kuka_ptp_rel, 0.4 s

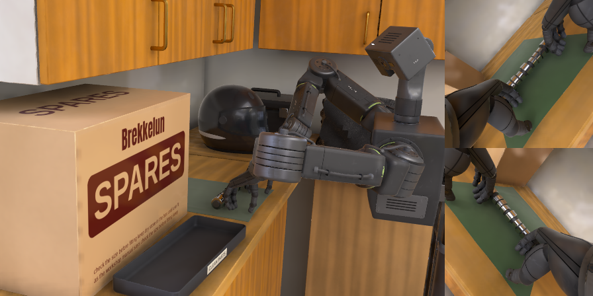R joints 125 31 -126 133 60 -60 103, 435 -67 15, 0 0 -100, 99 15 0, 36, tips 13 15 104, 18 63 105, 3 64 105, -10 64 103, -23 65 92. L joints 106 45 -108 133 57 -68 81, 444 89 15, 0 0 -100, -97 26 0, 36, tips 13 -15 104, 18 -64 105, 3 -63 105, -10 -64 102, -23 -66 92. Torso joints 629. Base. Camera 145 1403 515, 26 -93 -25, -96 -28 4

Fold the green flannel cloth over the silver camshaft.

R: PTP_REL {A1 0.23, A2 -0.55, A3 -0.79, A4 -0.38, A5 -0.23, A6 0.76, A7 0.40}
R: GRIP(36.2)
L: PTP_REL {A1 -0.57, A2 -0.18, A3 -0.31, A4 -0.08, A5 -1.17, A6 -0.03, A7 0.39}
L: GRIP(36.2)
